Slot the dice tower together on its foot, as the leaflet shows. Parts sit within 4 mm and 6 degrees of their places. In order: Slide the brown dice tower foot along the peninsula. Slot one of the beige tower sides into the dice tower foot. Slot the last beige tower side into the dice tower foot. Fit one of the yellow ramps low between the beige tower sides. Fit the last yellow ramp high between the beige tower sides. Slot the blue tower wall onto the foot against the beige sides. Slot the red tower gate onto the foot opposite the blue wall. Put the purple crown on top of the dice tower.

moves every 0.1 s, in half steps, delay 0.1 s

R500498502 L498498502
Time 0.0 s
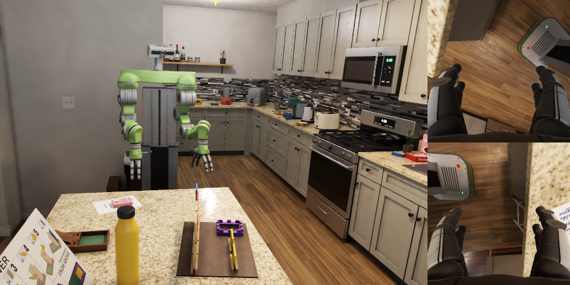C514 R397656689504600497514496401126t518426647i518574647m482574647r482426647e370612763 L489656727500600496436503577126t518574647i518426647m482426647r482574647e460614798

R500492502 L498492502
R498480502e500482498 L500480502e500482498
R498464502e500466500 L500464502e500466498
R498456502e500458500 L500456502e500458498
R500462504e500460500 L498462502e500462500
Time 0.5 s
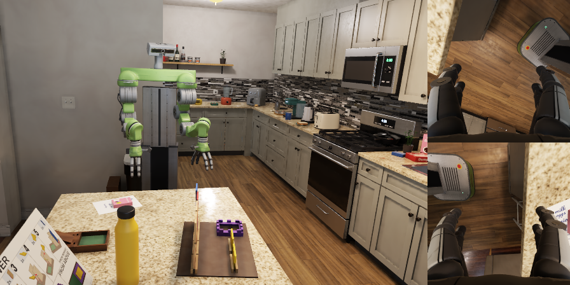C514 R397651689504600497514496401126t518426647i518574647m482574647r482426647e370609762 L489651727500600496436503577126t518574647i518426647m482426647r482574647e460610798

R498476502e500474500 L498476502e500474500
hold
hold
R500498502
L500498502
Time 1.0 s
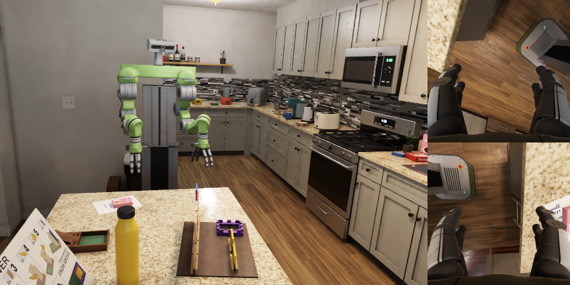C514 R397647689504600497514496401126t518426647i518574647m482574647r482426647e370603762 L489647727500600496436503577126t518574647i518426647m482426647r482574647e460605798

hold
hold
L504498502500502496500
L510498498498506492500
L520496493498510488500
L530494489498514482500
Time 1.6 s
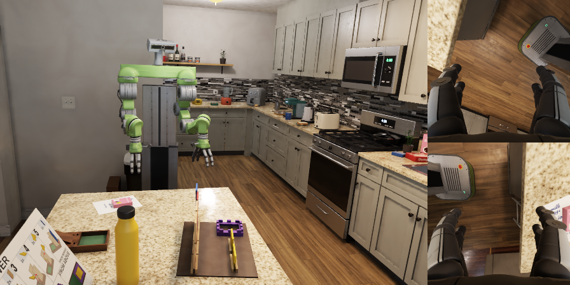C514 R397647689504600497514496401126t518426647i518574647m482574647r482426647e370603762 L491647727502600496437505578126t518574647i518426647m482426647r482574647e460605798

L538492485497518476500
L546488481497522470500e500500496
L553482475497526466500e500496496
L559474469497530460500e500498494
L561466462495534454500e500502494
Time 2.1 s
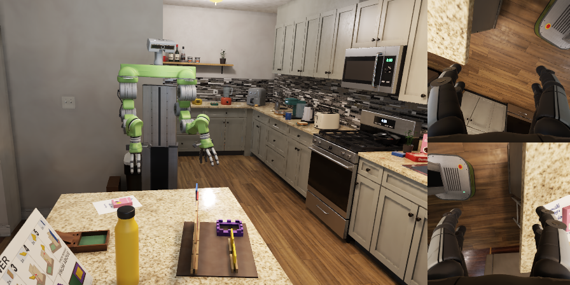C514 R397647689504600497514496401126t518426647i518574647m482574647r482426647e370603763 L502645721523597491455518587126t518574647i518426647m482426647r482574647e461605796

L563454452495538450500e500502492
L563442444497540444500e500500490
L560428435500542440500e500500488
L552414427500546434500e498500490
L538400419500548430500e498500492
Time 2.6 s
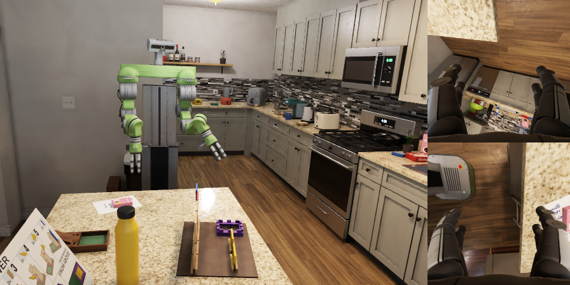C514 R397647689504600497514496401126t518426647i518574647m482574647r482426647e370603763 L520632707558578476498531595126t518574647i518426647m482426647r482574647e461605793

L522388415500550426500
L504376410500550422500
L482368406500550418500e498504484
L458360405502550414500e496500484
L438352412502548408500e496498486
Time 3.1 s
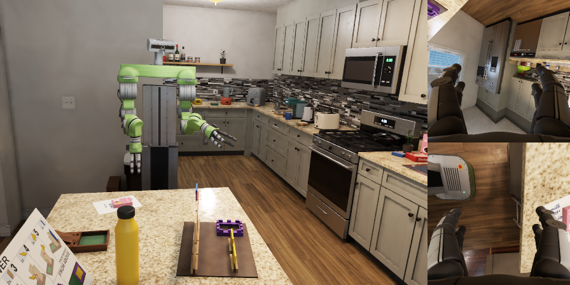C514 R397647689504600497514496401126t518426647i518574647m482574647r482426647e370603763 L525601683578531446554511583126t518574647i518426647m482426647r482574647e461605790

L424342424501542400500e498502482
L408336434501534390500e499502478
L391342439501528386500
L377360441503526388500
L367386443505524388500
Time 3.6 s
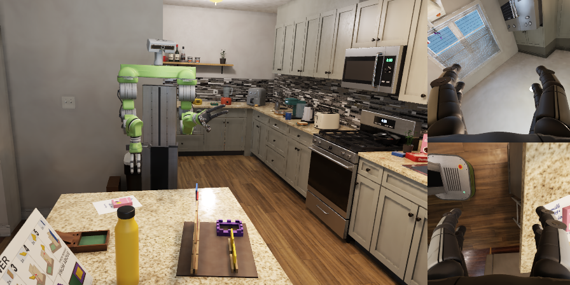C514 R397647689504600497514496401126t518426647i518574647m482574647r482426647e370603763 L504560662555470422561450561126t518574647i518426647m482426647r482574647e460605784

L357414442507522388500
L357450442513520392500
L365480445517516396500
L379506449519514398500
L397528453523510401500
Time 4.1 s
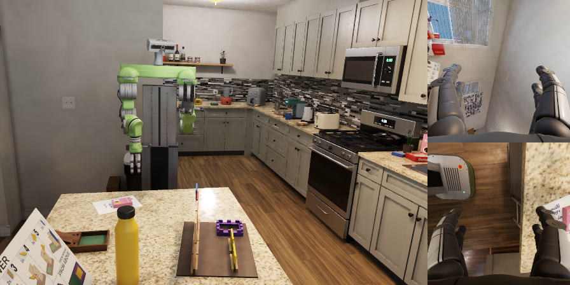C514 R397647689504600497514496401126t518426647i518574647m482574647r482426647e370603763 L464541645493454412492412547126t518574647i518426647m482426647r482574647e461600770

L419548454526508405500
L441562459528504411500
L465568463530502419500
L487570470530500423500
L505564478530498431500
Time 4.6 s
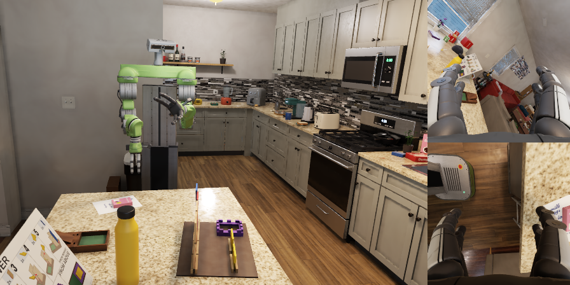C514 R397647689504600497514496401126t518426647i518574647m482574647r482426647e370603763 L447555634467489406434432531126t518574647i518426647m482426647r482574647e461591764

L518560484530494437500
L528552491529494443500
L534544495527494449500
L538534501523492455500
L538528503521492461500
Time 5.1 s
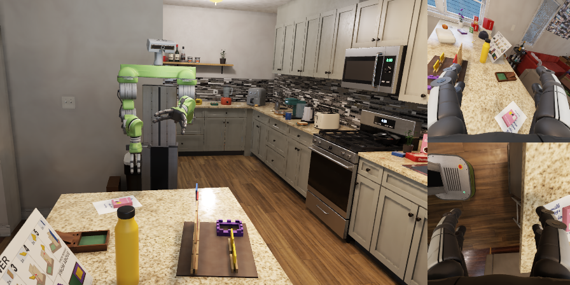C514 R397647689504600497514496401126t518426647i518574647m482574647r482426647e370603763 L452571629476530408405472515126t518574647i518426647m482426647r482574647e461582758

L534520505519494468500
L528514507517494476500
L522510507512494482500
L516506506508496486500
hold
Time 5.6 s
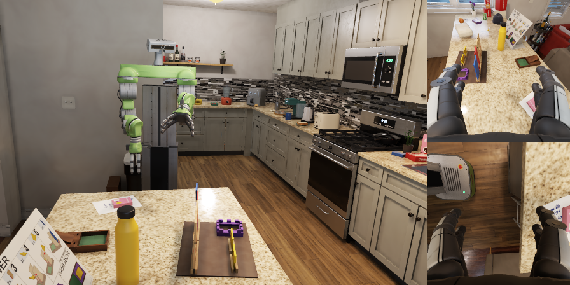C514 R397647689504600497514496401126t518426647i518574647m482574647r482426647e370603763 L462578630492548413400497507126t518574647i518426647m482426647r482574647e461578756

L502498504
hold
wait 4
L498498506
hold
hold
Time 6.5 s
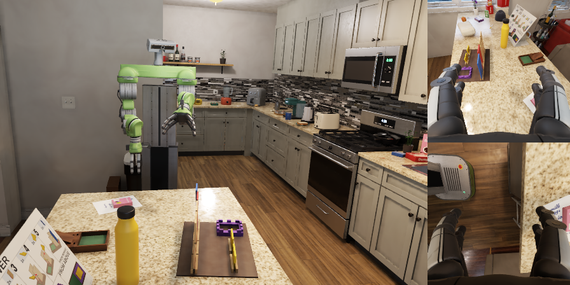C514 R397647689504600497514496401126t518426647i518574647m482574647r482426647e370603763 L463578630494550414400500507126t518574647i518426647m482426647r482574647e461577756

hold
L500498502
R496500498498500502500
R488502494496498506500
R478506485492494512500
R467508477488492518500
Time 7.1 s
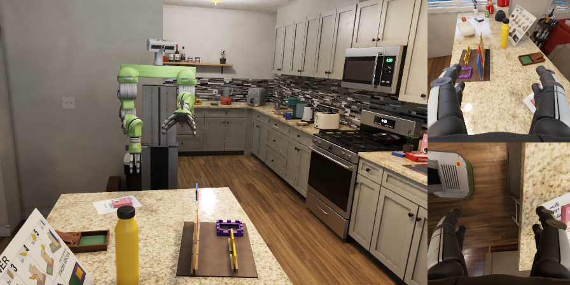C514 R394648687500600494516494401126t518426647i518574647m482574647r482426647e371603763 L463578630494550414400500507126t518574647i518426647m482426647r482574647e461577755

R457506469483490524500
R447504463481488530500
R439500454477484535500
R431492448475480543500e502506502
R427478440471476549500e502504502
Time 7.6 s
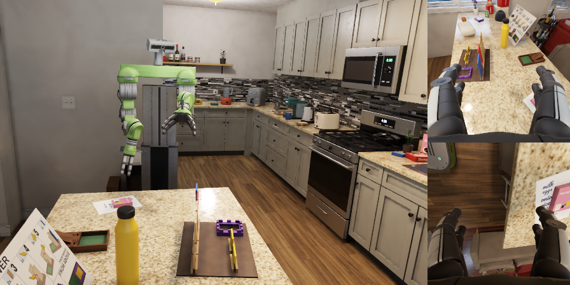C514 R382649677478595478529485405126t518426647i518574647m482574647r482426647e371605763 L463578630494550414400500507126t518574647i518426647m482426647r482574647e461577756

R430446424467474553500e502498498
R434408410461474555500e504496490
R440374402456472561500e504488490 Le500502496
R450352405454468567500e504490488
R466330411456466573500e504490488
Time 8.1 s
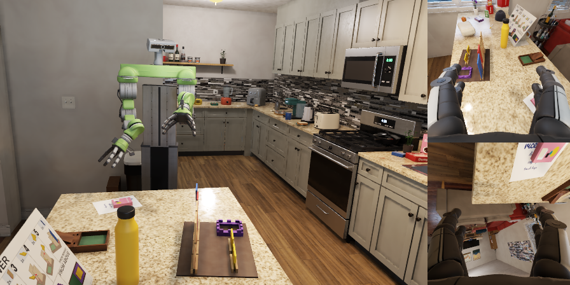C514 R364627654447563443559479422126t518426647i518574647m482574647r482426647e371604762 L463578630494550414400500507126t518574647i518426647m482426647r482574647e461577756

R486314422456466577500e504490486
R510300434458468583500e506488486
R533298449460468589500e506486488 Le500502496
R559302463464468595500e504488486
R585312478466468597500e504486488 Le500504496
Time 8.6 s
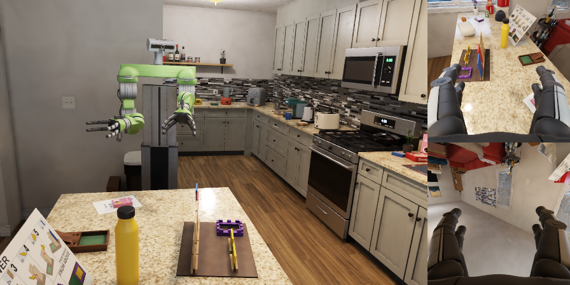C514 R365577635447496415584510447126t518426647i518574647m482574647r482426647e373600759 L463578630494550414400500507126t518574647i518426647m482426647r482574647e461578755

R606328491469470601500e504488484
R624356501473474603500e500498492 Le500492500
R638384509477478605500
R642418514481480606500
R640448516485484606500
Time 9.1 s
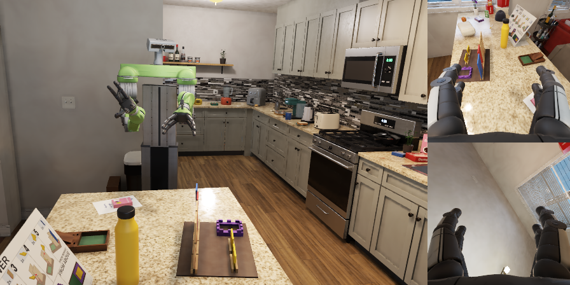C514 R397538633495449414557569456126t518426647i518574647m482574647r482426647e374597755 L463578630494550414400500507126t518574647i518426647m482426647r482574647e461577756

R630482513491488606500
R616508511495492606500e502478486
R594534506497494602500e502488484
R570556498504500598500e502490482
R548566497506502594500
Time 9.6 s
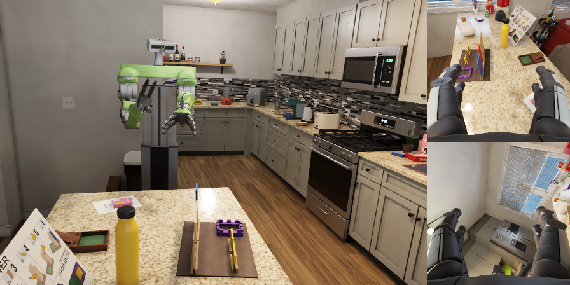C514 R428539634545465418483587454126t518426647i518574647m482574647r482426647e375592753 L463578630494550414400500507126t518574647i518426647m482426647r482574647e461578756

R522574493508504590500
R500576492510508586500e502484488
R480572492510510580500e504488486
R464564493512512572500e504488488
R452556495514514564500e502484490
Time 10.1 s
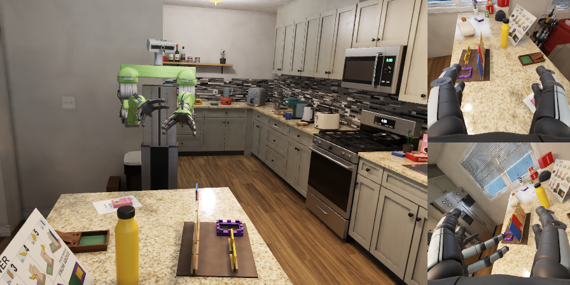C514 R430560631549510413423552463126t518426647i518574647m482574647r482426647e376589751 L463578630494550414400500507126t518574647i518426647m482426647r482574647e461578755

R450552497515514558500e504486490
R458546501515510550500e506488488
R468542505515508542500e508490488
R474536505515506536500e508488488
R476528505513506530500e508488488
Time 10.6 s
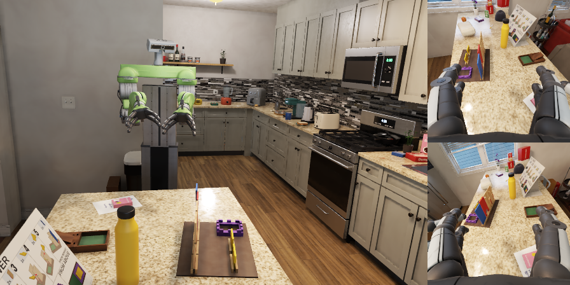C514 R419574631529540413404515475126t518426647i518574647m482574647r482426647e377586749 L463578630494550414400500507126t518574647i518426647m482426647r482574647e461578755

R478518507509504524500
R482514508508504518500
R488506506506502510500
R494502504502502504500
hold
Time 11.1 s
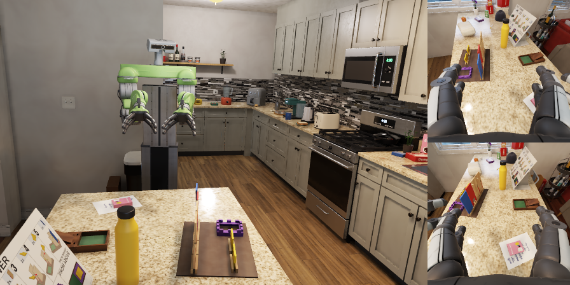C514 R415578632519550416402500479126t518426647i518574647m482574647r482426647e378584748 L463578630494550414400500507126t518574647i518426647m482426647r482574647e461578756

R500500502500500500500
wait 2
R498498504
hold
B501497505
B504493514
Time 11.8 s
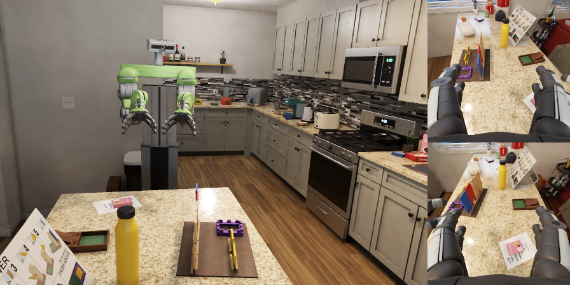C514 R415578632518550416402500479126t518426647i518574647m482574647r482426647e378584748 L463578630494550414400500507126t518574647i518426647m482426647r482574647e461578756

B508487526
B511481536
B514476546
B517472554
B520468562
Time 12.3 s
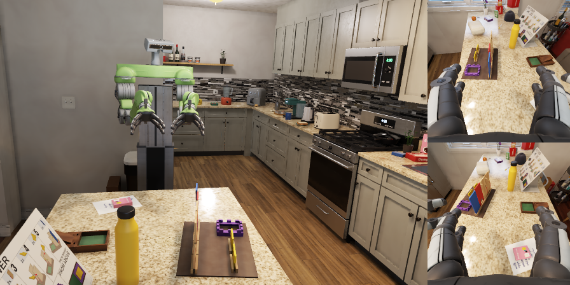C514 R427578629527550418405500469126t518426647i518574647m482574647r482426647e379584740 L475578632503550414400499496126t518574647i518426647m482426647r482574647e460577756

B522465569
B524463575
B525461579
B526459582
B526459583
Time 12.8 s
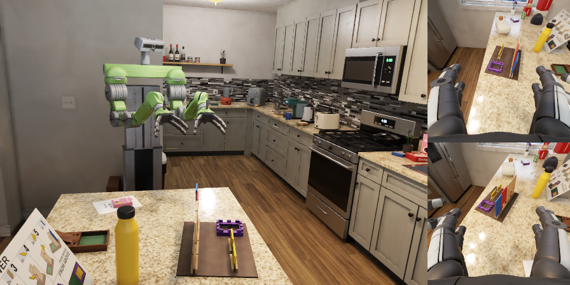C514 R458578626547550427416500446126t518426647i518574647m482574647r482426647e383584722 L503578642525550417404500471126t518574647i518426647m482426647r482574647e458577758

B527459583
B526459581
B525460579
B524463574
B522466568
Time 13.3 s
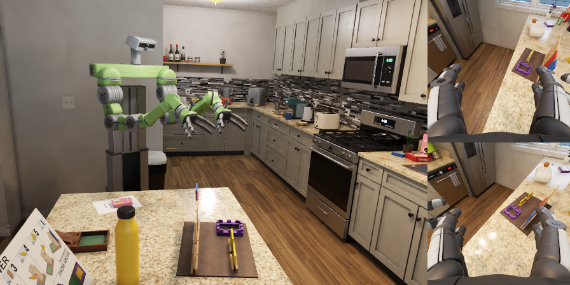C514 R497579634567550446437500422126t518426647i518574647m482574647r482426647e397584700 L535578663550550429418500442126t518574647i518426647m482426647r482574647e455578759

B519469562
B516473554
B514477545
B511482534
B507488524
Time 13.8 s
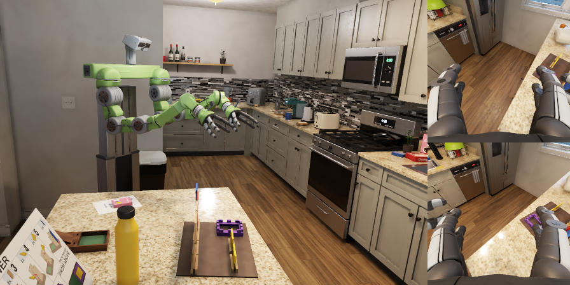C514 R518579644576550460453500412126t518426647i518574647m482574647r482426647e406584692 L550578680562550440431500428126t518574647i518426647m482426647r482574647e453578760

B504493514
hold
hold
hold
hold
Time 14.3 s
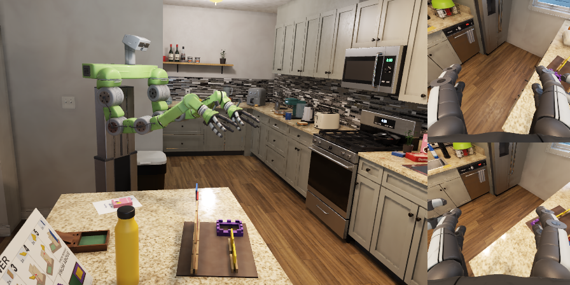C514 R523578647578550463457500410126t518426647i518574647m482574647r482426647e408584689 L553578685565550443434500425126t518574647i518426647m482426647r482574647e453578760

hold
hold
R480506484500504500500 L486496512502508502500t500495500i500505500m500505500r500495500
R461514467500506500500e492504496 L475490527504516504500t500489500i500511500m500511500r500489500e502504518
R441522451500510500500e466524489 L463486543506524504500t500488500i500512500m500512500r500488500
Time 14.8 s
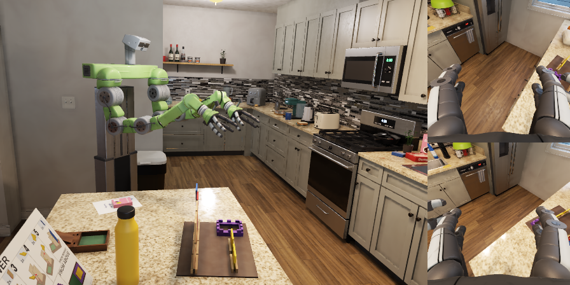C514 R522579646578550463457500410126t518426647i518574647m482574647r482426647e408585689 L552578686564551442433500426126t518573647i518427647m482427647r482573647e452577760

R427526440500514500500 L457484549508528506500t500490500i500511500m500511500r500489500
R420530432500516500500 L461486543508526506500t500493500i500511500m500511500r500489500
R420530428502516500500 L473488529506520506500t500495500i500511500m500511500r500489500
R422536426502516502500 L486496514504512504500t500495500i500511500m500511500r500489500
R422536424500516502500 Lt500494500i500511500m500511500r500489500
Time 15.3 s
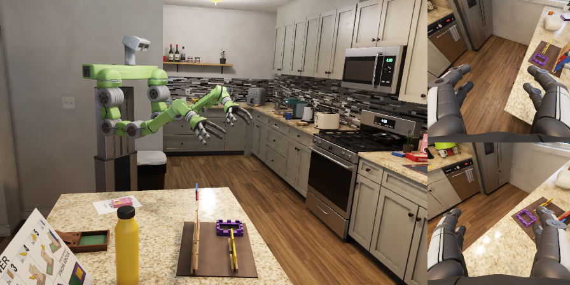C514 R504586631573551454447501415126t518426647i518574647m482574647r482426647e396592686 L543575696548557433419500441097t518558647i518445647m482445647r482555647e452577767

R422534426500516502500 L498500500t500493500i500511500m500511500r500489500
R420532426500516502500 Lt500492500i500511500m500511500r500489500
R420532430500516502500 Lt500491500i500512500m500512500r500488500
R420532432500518500500 Lt500491500i500512500m500512500r500488500
R418534432500518500500 Lt500491500i500512500m500512500r500488500
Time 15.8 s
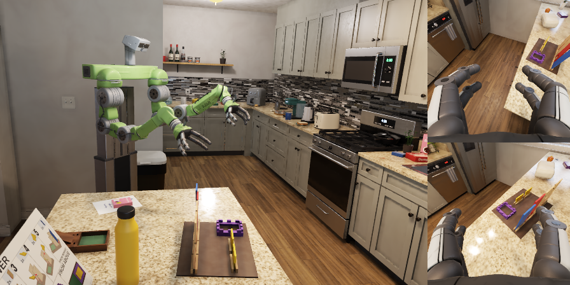C514 R484595611565552445435500424126t518426647i518574647m482574647r482426647e386598684 L543575696546558433418500443071t518547647i518461647m482461647r482539647e452576767

R418534432500516502500 Lt500492500i500512500m500512500r500488500
R418536434500516502500 Lt500489500i500507500m500507500r500493500
R416536436500516502500 Lt500488500i500506500m500506500r500494500
R414538438502516502500 Lt500487500i500504500m500504500r500496500
R413536440502514500500 Lt500496499i500506499m500506499r500494499
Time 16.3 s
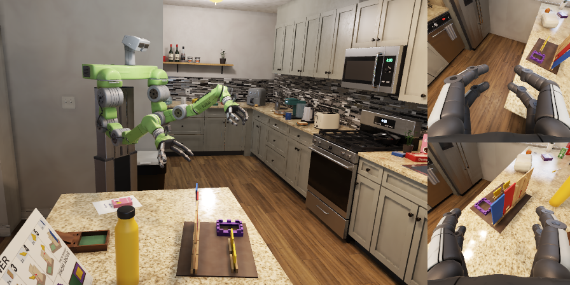C514 R462605593556553436425500434126t518426647i518574647m482574647r482426647e377602684 L543575696546558433418500443041t518532647i518475647m482475647r482525647e452576767

R413536440500514500500 Lt500486496i500523492m500523492r500477492
R413536442500516500500 Lt500496500i500501500m500501500r500499500
R413538444500516502500 Lt500491498i500510497m500510497r500490497
R411540446500516502500 Lt500502502i500489504m500489504r500511504
R411538448500514502500 Lt500502501
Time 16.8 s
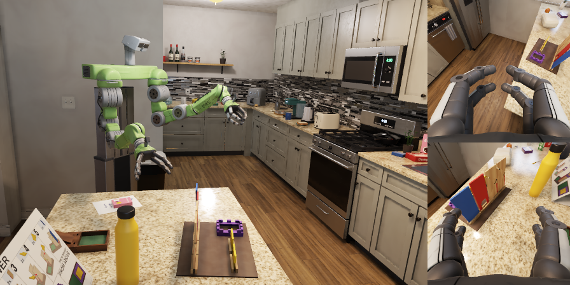C514 R440615576547554430417501444126t518426647i518574647m482574647r482426647e371605682 L543575696546558433418500443018t518520646i518486645m482486645r482514645e452576767

R409540448502514500500 Li500491502m500491502r500509502
R409538450502514500500
R407540452500514500500
R407540454500514502500
R407540454500514502500
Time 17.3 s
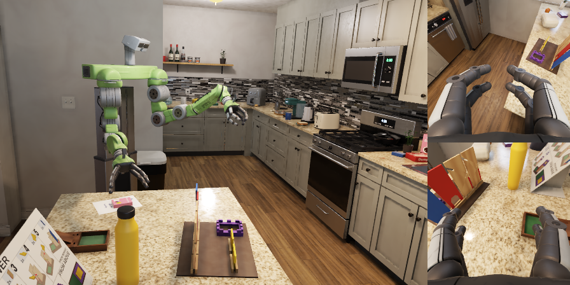C514 R413627561538555425411501455126t518426647i518574647m482574647r482426647e365608679 L543575696546558433418500443027t518521647i518478647m482478647r482522647e453576767

R407542456502514502500
R407540456500514500500
R407540454500514500500
R407542454502514500500
R407540454502514502500
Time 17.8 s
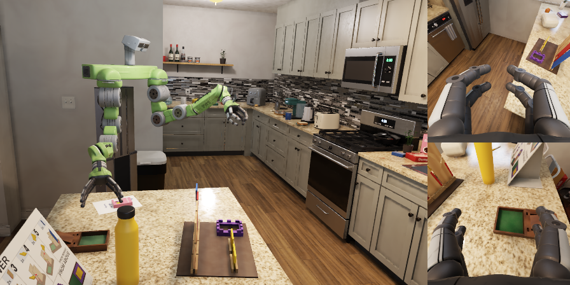C514 R392637550529556423406501465126t518426647i518574647m482574647r482426647e362610674 L543575696546558433418500443027t518521647i518478647m482478647r482522647e453576767

R409540456500514502500
R411538458500514500500
R415536460500514500500
R433528468500510502500
R453520479500508502500
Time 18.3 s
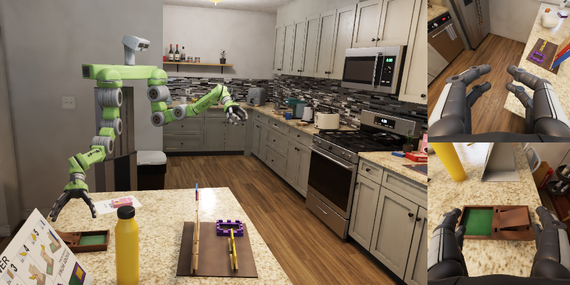C514 R368648537520557420403501476126t518426647i518574647m482574647r482426647e357609665 L543575696546558433418500443027t518521647i518478647m482478647r482522647e453576767

R476508491
R492500500500502500500
hold
hold
hold
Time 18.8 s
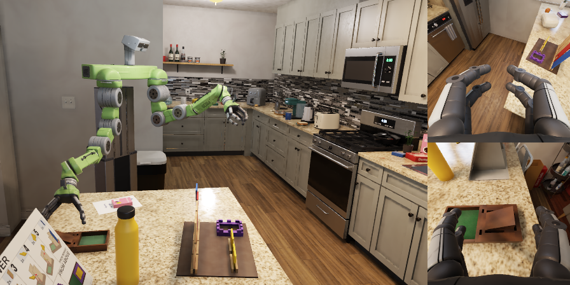C514 R361651534517557420402500480126t518426647i518574647m482574647r482426647e355609661 L543575696546558433418500443027t518521647i518478647m482478647r482522647e453576767

hold
hold
hold
R500494506 L500500506
hold
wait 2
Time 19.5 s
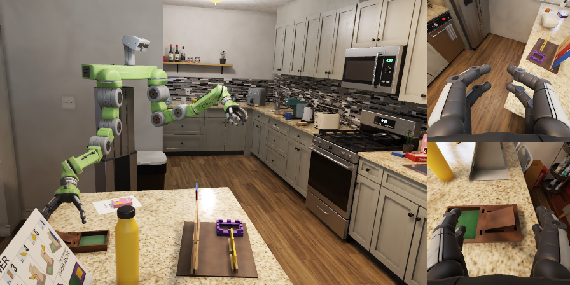C514 R361650534517557420402500480126t518426647i518574647m482574647r482426647e355609662 L543575696546558433418500443027t518521647i518478647m482478647r482522647e453576767

L500498504
R500500500
R504512492
R508526482t500501501i500498501m500498501r500502501
R509534476t500501500i500499500m500499500r500501500
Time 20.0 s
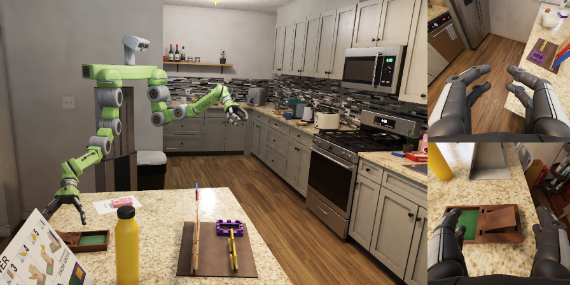C514 R362652533517557420402500480126t518426647i518574647m482574647r482426647e355609661 L543575696546558433418500443027t518521647i518478647m482478647r482522647e453576767

R507538474i500500499r500500499
R505536478i500501499m500501499r500499499
R504530482t500499500i500501500r500499500
R502522488m500501500
R502516492
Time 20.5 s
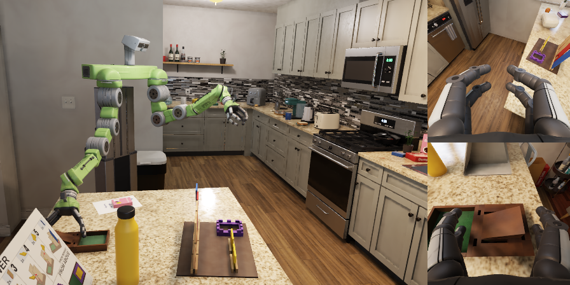C514 R364662526517557420402500479126t518427647i518574646m482573646r482426646e356608653 L543575696546558433418500443027t518521647i518478647m482478647r482522647e453576767

R500508498
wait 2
Rt500503500i500498500m500497500r500502500
Rt500508500i500492500m500492500r500508500
Rt500511500i500489500m500489500r500511500
Ri500494500m500495500r500506500
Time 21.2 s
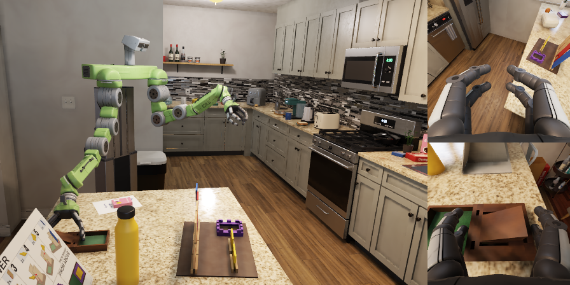C514 R364664525517557420402500480121t518431647i518568647m482568647r482432647e356607650 L543575696546558433418500443027t518521647i518478647m482478647r482522647e453576767

Rt500507502i500488503m500487503r500512503
Rt500519504i500468504m500465504r500534504
Rt500534502i500445497m500442498r500557498
Rt500535499i500446492m500437494r500562494
Rt500524497
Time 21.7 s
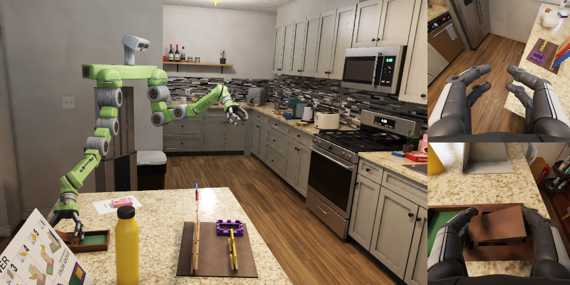C514 R364664525517557420402500480064t518461651i518541651m482561649r482434648e356607650 L543575696546558433418500443027t518521647i518478647m482478647r482522647e453576767

Rt500507499i500465493m500445494r500562497
Rt500461499i500522495m500501497r500512500 L500500504
Rt500463498i500530493m500505496
Ri500534491m500505496r500515500
Rt500492497i500518495m500500498r500513500
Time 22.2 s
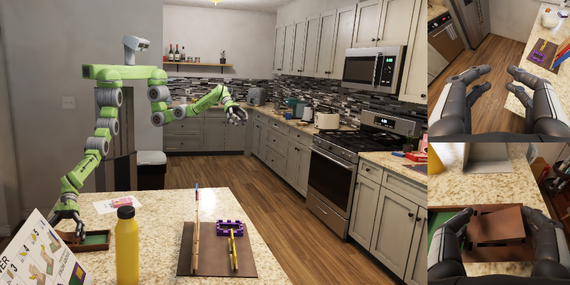C514 R364664525517558420402500479096t518443648i518555648m482564646r482434645e356607650 L543576696546558433418500443027t518521647i518478647m482478647r482522647e453576767

Ri500502500r500512501
Ri500495502m500494500r500511501
Rm500492502r500510502
Ri500497501m500490502r500510502
Rm500488503
Rm500487503r500510502
